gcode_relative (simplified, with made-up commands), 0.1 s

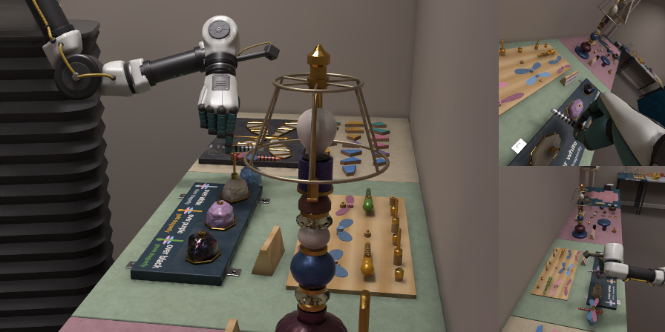R 437 -415 140, 0 0 -100, -10 -99 0, 1, tips 16 35 124, 16 58 125, 7 45 63, -10 43 56, -22 42 51. Base. Camera 345 -1756 526, 9 95 -30, 100 -10 0

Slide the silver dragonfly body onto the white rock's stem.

G91 G1 X4.1 Y11.4 Z-0.8 A0.0 B0.0 C-2.0 S0.4
